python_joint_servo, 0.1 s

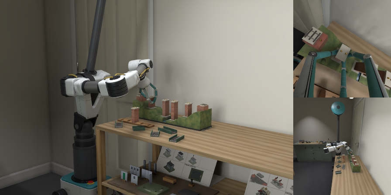R joints 109 8 -76 114 -91 69 -68, 352 262 909, 1 57 -82, 100 -5 -3, 14, tips 0 -19 198, 4 10 195, -4 10 195. Torso joints 163. Camera 1770 -1704 1390, -59 79 -18, 80 60 0
arm.servo_j([1.907, 0.143, -1.323, 1.986, -1.586, 1.201, -1.192])
arm.gripper.move(0.014)
arm.move_thumb(0.000, -0.019, 0.198)
arm.move_index(0.004, 0.010, 0.195)
arm.move_middle(-0.004, 0.010, 0.195)
torso.move(0.163)

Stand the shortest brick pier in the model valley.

arm.servo_j([1.897, 0.144, -1.333, 1.991, -1.599, 1.195, -1.192])
arm.gripper.move(0.024)
arm.move_thumb(0.000, 0.010, 0.187)
arm.move_index(-0.019, -0.011, 0.182)
arm.move_middle(0.020, -0.011, 0.181)
